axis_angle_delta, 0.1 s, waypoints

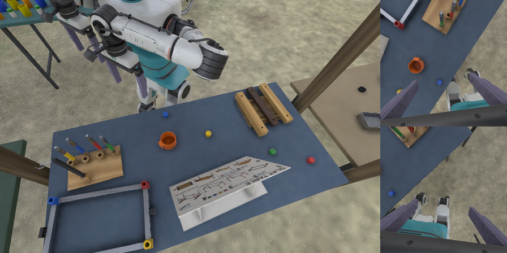R 287 -104 324, 0 0 -100, 0 -100 0, 128. L 331 170 317, 0 0 -100, 0 -100 0, 128. Base. Camera 623 623 854, -43 -26 -86, -55 84 3

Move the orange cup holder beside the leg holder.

right position: 0.0 0.0 0.0
left position: 0.0 0.0 0.0
base: 0.8 0.0 3.2
